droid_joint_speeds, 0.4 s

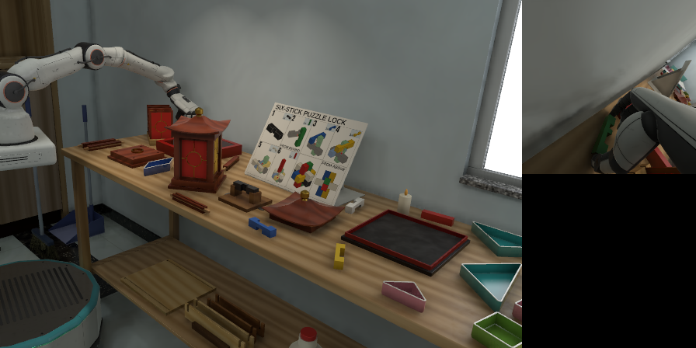R joints -20 67 43 -61 78 66, 839 160 24, -5 -1 -100, 59 -81 -2, 60, tips 21 11 177, 21 123 178, 9 62 104, -14 57 93, -30 56 84. Torso joints 488. Base. Camera -137 -1795 585, 55 77 -33, 82 -57 5

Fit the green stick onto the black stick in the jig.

[0.00, -0.03, 0.00, 0.00, 0.03, -0.03, 0.68, 0.004, 0.057, -0.013, 0.006, -0.057, -0.014, 0.001, 0.000, -0.014, 0.000, 0.000, -0.013, 0.001, 0.003, -0.009, 0.000, 0.000, 0.000, 0.000]
